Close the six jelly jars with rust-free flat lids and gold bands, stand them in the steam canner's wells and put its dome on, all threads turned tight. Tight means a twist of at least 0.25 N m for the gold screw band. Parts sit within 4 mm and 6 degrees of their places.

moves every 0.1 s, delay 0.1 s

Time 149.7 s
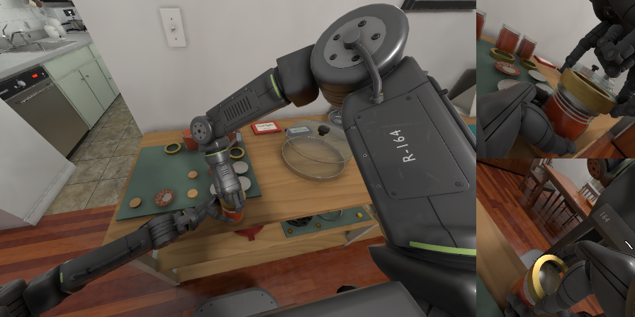C545 R496600313500600500546500411068t513501605i520581606m505581605r492535547l482535543e540516311 L496618312596529494494500400065t513498605i518418606m503422605r489422603l477423591e392600248 E489545

R500506500e502509505 Lt500464494i499512502m501513499r501505500
R501507499e503511506
R501507499e504511506
R501507499e503510506
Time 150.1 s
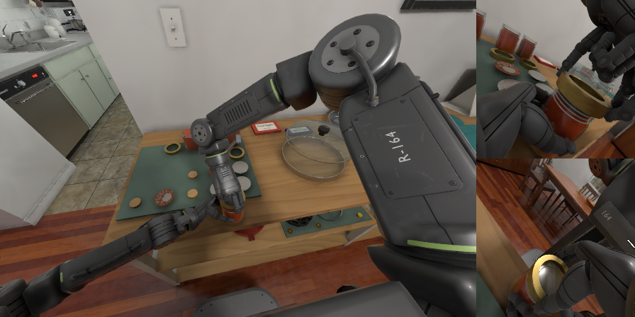C545 R496602313500600500546500411068t513501605i520581606m505581605r492535547l482535543e541518313 L496618312596529494494500400065t513498605i517418606m504422605r490422603l477423591e392600248 E489545

R501506500e502509505
Re501507504
R501502499
R501499499 L501499499
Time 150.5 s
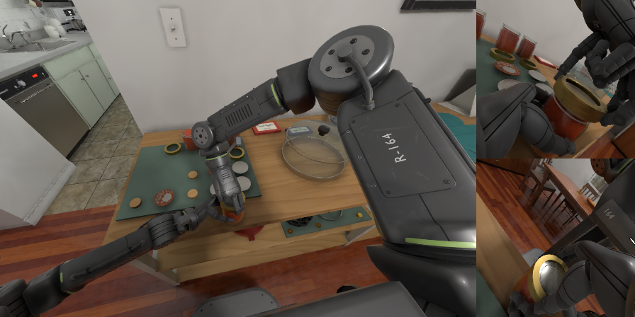C545 R496604313500600500546500411068t513501605i520581606m505581605r492535547l482535543e542521314 L496618312596529494494500400065t513498605i517418606m504422605r490422603l477423591e392600248 E489545

hold
hold
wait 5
R501500499500508500500e508506504 L501499499500498500500e500500500
R501500499500518500500e520513508 L501499498500495500500e503508493
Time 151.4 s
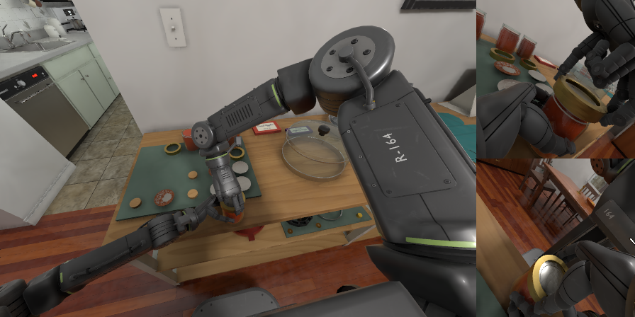C545 R496604313500600500544500410068t513501605i521581606m505581605r492535547l482535543e543521314 L496618312596529495494500400065t512498605i517418606m504422605r490422603l477423591e393600248 E489545

R502501499500533500500e535518510 L501499498500491500500e510519481
R503501499500546501500e550524510 L501499497500487500500
R503501499501559501500e566533508 L502499497501483500500t502464494m500513499r500506501
R503501499500567501500e574537502 L502499497501481500500
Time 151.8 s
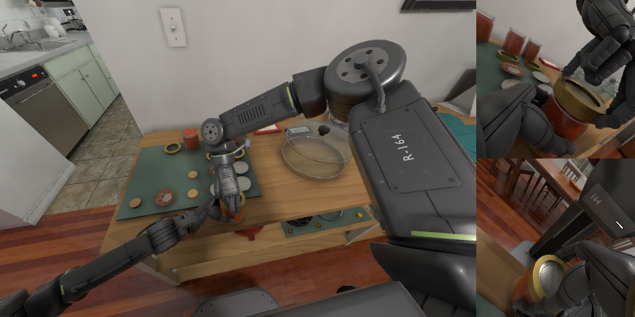C545 R497604312500600500506500400068t512501605i521581606m505581605r492535547l482535543e558528318 L496618312596529504505499400065t511498605i517418606m504422605r490422603l477423591e397608240 E489545

R503501500500571501500e572529493 L502500497501480500500
R503501500500572501500 L502500497500479500500t503464494i500511502r500504500
R502501499500573501500 L501499497500479500500e545531460
R501501499500570501500e533475478 L501499497500479500500
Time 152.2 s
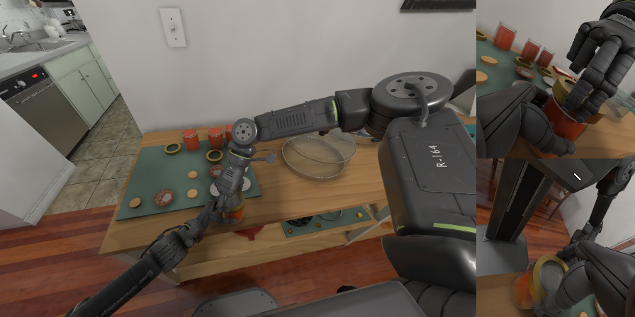C545 R497604312501600501430501429068t512501605i521581606m505582605r492535547l482535543e579532314 L496618312592529526527500404065t512497605i517418606m504422606r489422603l477423591e410620226 E489545

R501500498500554502500 L500499497500483500500
R500500498500536502500 L500499498500488500500
R500500498500523501500 L500499499500492500500
R500500499500518500500 L499499499500494500500
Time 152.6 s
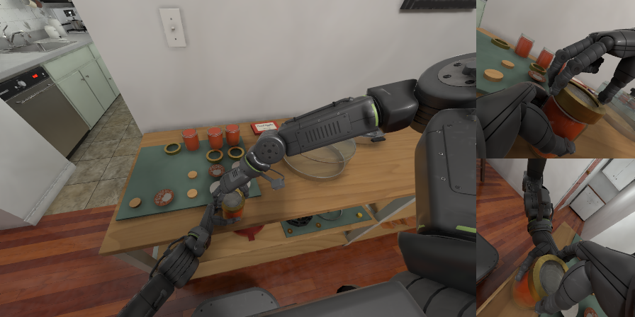C545 R497604312500600500401500485068t512501605i521581606m505582605r492535547l482535543e582522309 L496618312585529543545500411065t512497605i517418606m504421606r489422603l477423591e421625218 E489545

R500501499501517500500 L499499499501495500500
R501500499501517499500e471462489 L500499499501495500500e510502493
R501500498500516499500e480475492 L500499498500495500500
R501501497499516500500 L500499498500495500500
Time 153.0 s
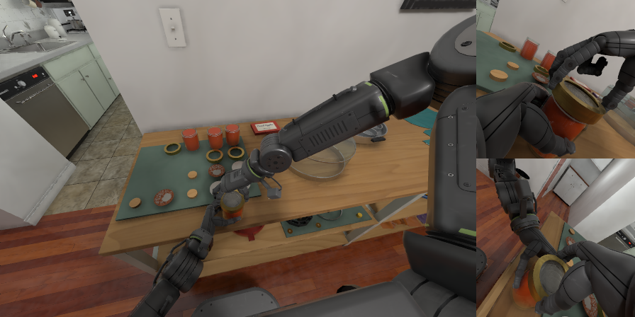C545 R497604312500600501400500502068t512501605i521582605m505582605r492535547l482535543e574511305 L496618312583529547549500413065t512497605i517418606m504421606r489422603l477423591e425626215 E489545

R501502497499523499500 L500499499500493500500
R501502498500539499500t504534496i497480501r499501500 L501499498500489500500
R501501500501555500500e519556519 L501499498500485500500
R500501501502567501500t508533496m500478499 L502500498500481500500t504464494r500505500e547504477
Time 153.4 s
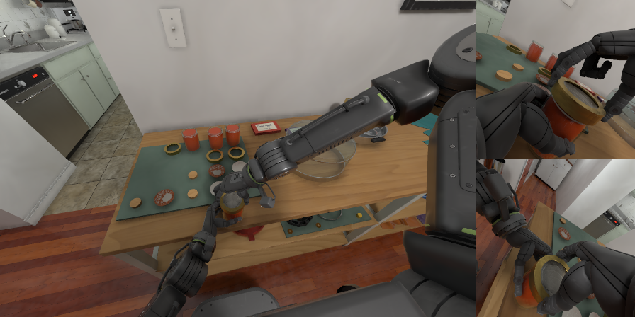C545 R497605311502600499410502543068t511502605i520583605m505583605r491536547l482535543e583524309 L496618312577529557559500419065t512498604i517418606m504422606r489422603l477423591e433627210 E489545

R499501500502572501500e455514523 L501499498500480500500e545502481
R497501500501573500500e424482516 L500499498500479500500e541500486
R497501499501572499500e403455500 L500499498500479500500e536499491
R498501499501572499500t501534496m501480499e394442481 L501499497500479500500e532499496
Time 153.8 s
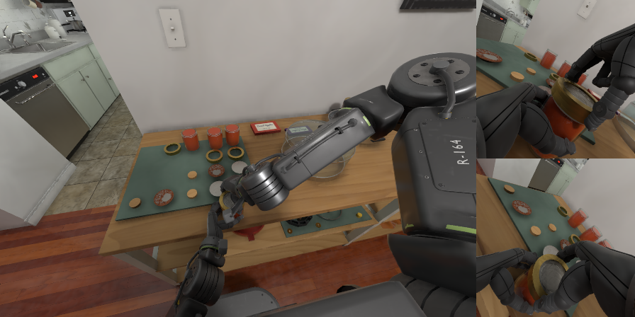C545 R496605312499600498463501593068t515501605i519582605m504582605r491536547l482535543e562521314 L495618312564529571575500434065t512498604i517418606m504422606r489422603l477423591e447628204 E489545

R499501499501573498500e400448468 L502499497500480500500e530499500
R499501500501573498500t500534496i499479501e418468469 L502499497500480500500e530498502
R499501500501571499500 L502499498500480500500e526499506
R499501500500565499500e468511499 L502499498500482500500e519500510
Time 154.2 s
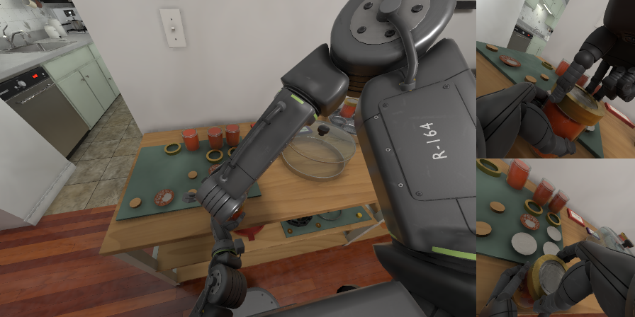C545 R496605312499600500555500584068t514500605i520581606m504580605r491536547l482535543e534508306 L496618312542529586590500456065t513498604i517418606m504422606r489422603l477423591e458627205 E489545

R500501499500555499500t500536496i499482501m501482499e480514503 L502499498500485500500e512501514
R500501499499543499500e481504496 L502499498500488500500e508502513
R500501499499533499500e477492485 L501498498500491500500e505502512
R499500499499524500500e479488482 L500499498500493500500
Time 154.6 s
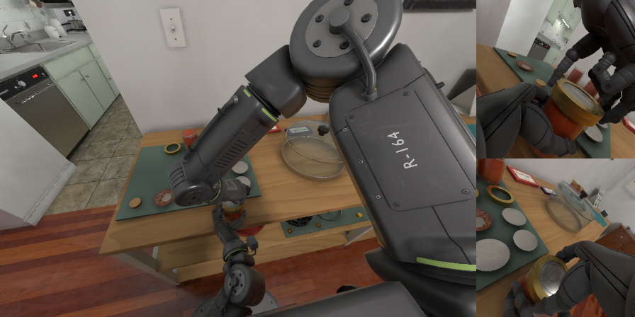C545 R496605312500600501591500541068t511500605i521580606m505581606r491536547l482535543e527510304 L496618312528529591596500471065t513498604i517418606m504422606r489422603l477423591e461628209 E489545

R499500499500517500500e484491485 Le500502509
L500499499
Rt505536496 L500499499500499500500
hold
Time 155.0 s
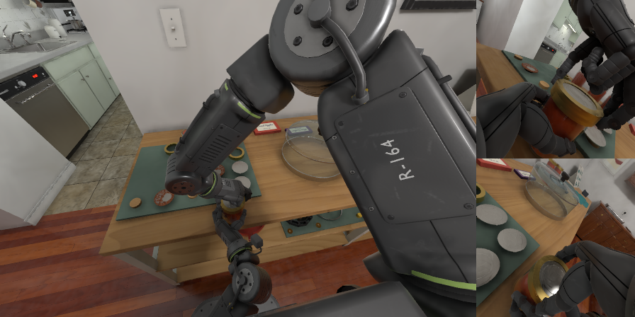C545 R496605312500600501596499527068t510500605i521580606m505581606r491536547l482535543e523507300 L496618312524529592597500474065t512498604i517418606m504422606r489422603l477423591e462628212 E489545

hold
Rt504532498i498484501m500483499
Rt501515501i499493501m500492500
Rt499500500i500501500m500501500
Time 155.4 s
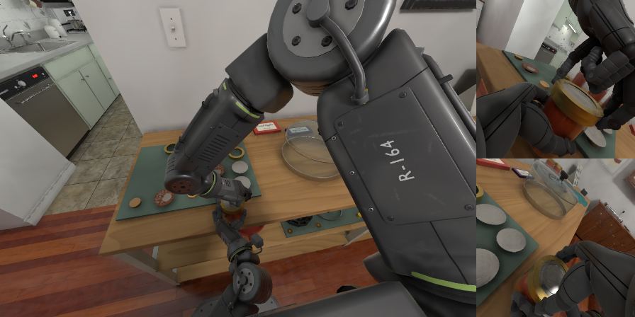C545 R496605312500600501596499527069t512499605i521581606m505581606r491536547l482535543e523507300 L496618312524529593597500475065t512498604i517418606m504422606r489422603l477423591e461628212 E489545

Rt499499500
Rt500499500i500502500m500502500
Rt500499500i500502500m500502500
Rt500497500i500503500m500504500
Rt501493499i500505499m500506500r500498502l500499503
Rr500499502
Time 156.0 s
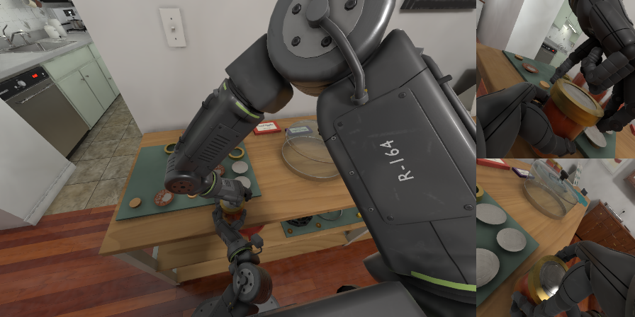C545 R496605312500600501596500527080t511494604i521586605m505586606r491536548l482535543e523507300 L496618312524529593597500475065t512498604i517418606m504422606r489422603l477423591e462628211 E489545

Ri499503499r500498505l501498505
Rt501498500r500499503l501499502
Rr500500502
Rr500500502l500500501
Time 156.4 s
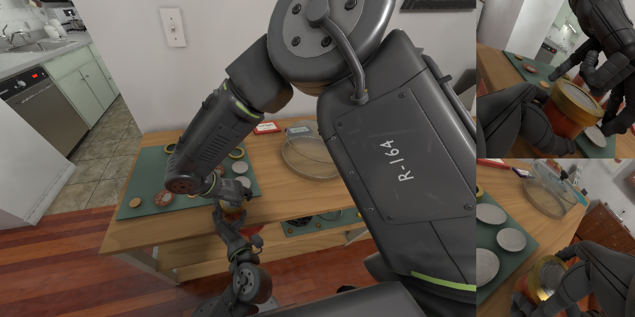C545 R496605312500600501596500527081t512489603i520589604m505589606r491534552l482533547e523507300 L496618312524529593597500475065t512498604i517418606m504422606r489422603l477423591e462628211 E489545

R500500499500493500500l500499502e504501503
R500499498499482500500e511504509
R501499498499465500500r500500502l501500501e524510519
R501499498500451500500l501500501e529507518
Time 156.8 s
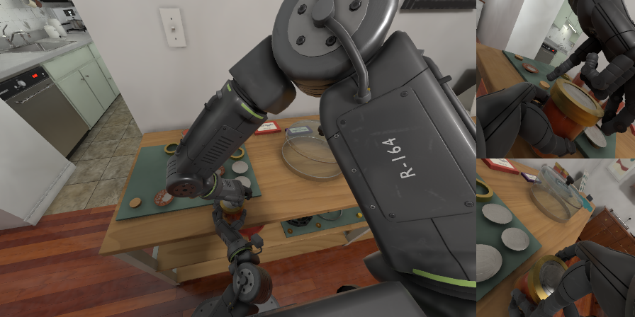C545 R496605312501600500589500545081t513489603i520589604m505589606r491534554l482532549e526509303 L496618312524529593597500475065t512498604i517418606m503422606r489422603l477423591e462628211 E489545

R501499498501448501500
R500499498501455501500r500500501l500500501e514489496
R499499498500470500500l500501501
R500499498500485500500
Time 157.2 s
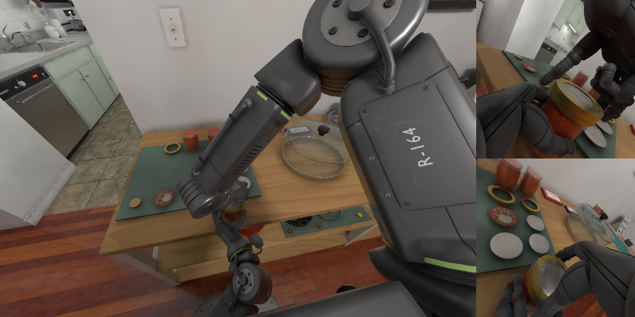C545 R496605312500600500553500585081t513489603i520589604m505589606r491534555l482532550e532507304 L496618312524529593597500475065t512498604i517418606m503422606r489422603l477423591e461628211 E489545

hold
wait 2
Rt500503501i500499500m500499500
Rt500507501i500495501m500495500
Rt500506501i500495501
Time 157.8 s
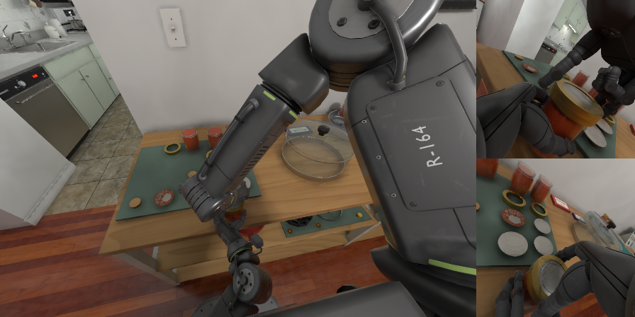C545 R496605312500600500549500587081t513491604i520588605m505589606r491534555l482533550e533506304 L496618312524529593597500475065t512498604i517418606m503422606r489422603l477423591e461628211 E489545

Rt500506501i500493501m500496500
Rt500505500i500494500m500496500
Rt500505500m500496500
Rt500499500i500501500m500496500
Rm500496500
Rt500511501i500493501l500500499
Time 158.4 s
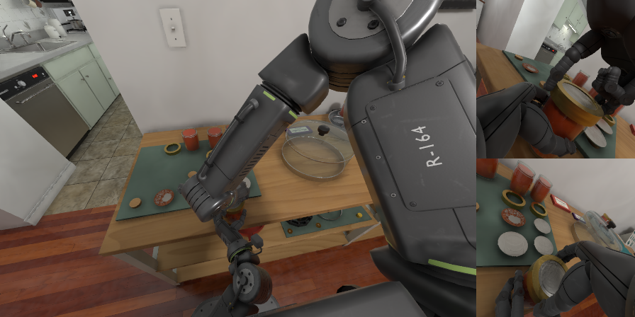C545 R496605312500600500550500587072t513497605i520582605m505581605r491534555l482533550e533507304 L496618312524529593597500475065t512498604i517418606m503422606r489422603l477423591e461628211 E489545

Rt501526500i499485501m500489500r500500498l500500498
Rt502539496i499479500m500483498
Rm500481498r500500498l501500498
Ri498480500r500500498l501501498
Rr500500498
Rr500500498l500500498
R500500500500508500500r500500498l500500498
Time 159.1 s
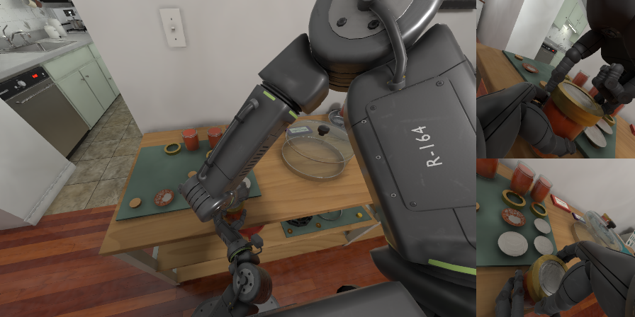C545 R496605312500600500549500587068t512500605i520581605m505581605r491534552l482534547e533507304 L496618312524529593597500475065t513498604i517418606m503422606r489422603l477423591e461628211 E489545

R499500500500518500500e496509506
R499500500500535500500r500500498l500500498e494517511
R499500500500549500500e487517508
R500500499500552499500t506536495r500501498l500501498e478504495 Lt503464494i500510501m499513498r501505500
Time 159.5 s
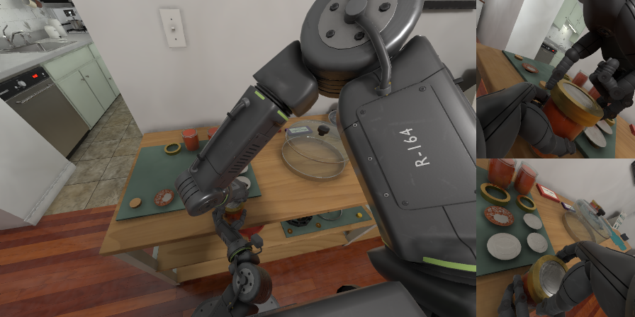C545 R496606312500600500581500558067t505501604i522580605m506581605r492534549l482534544e531511306 L496618312525529592597500474065t512498604i517418606m504422606r489422603l477423591e461628211 E489545

R500500498500546499500t511536496r500501498e470490480
R499500498500531500500t516536496e474487478
R500499499500490500500t521535496m496479498r500501499l500501499e508504507 L500499499500499500500t506463494m499511499
Rt523535496i493482500m495478498r500501499 L500499500500499500500
